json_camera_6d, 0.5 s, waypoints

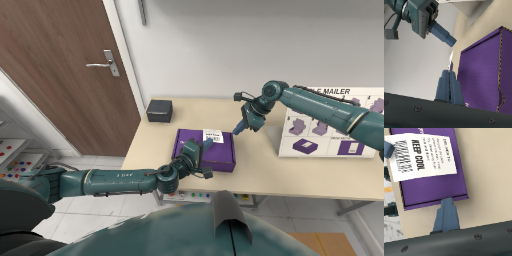R 180 14 614, -38 61 69, 8 -72 69, 0. L 63 52 556, 63 -43 65, -3 82 57, 0. Base. Head 11 46. Camera 582, 0 -69 -72
{"right": {"position": [0.180, 0.014, 0.614], "rotation": [-0.922, -0.319, -0.221, 0.085, -0.721, 0.688], "gripper": 0.000}, "left": {"position": [0.063, 0.052, 0.556], "rotation": [0.778, 0.380, -0.501, -0.032, 0.820, 0.572], "gripper": 0.000}, "base": [0.000, 0.000, 0.000], "head": [0.187, 0.803]}

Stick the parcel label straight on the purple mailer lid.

{"right": {"position": [0.172, 0.014, 0.616], "rotation": [-0.922, -0.319, -0.221, 0.085, -0.721, 0.688], "gripper": 0.000}, "left": {"position": [0.063, 0.078, 0.576], "rotation": [0.778, 0.380, -0.501, -0.032, 0.820, 0.572], "gripper": 0.000}, "base": [0.000, 0.000, 0.000], "head": [0.186, 0.800]}
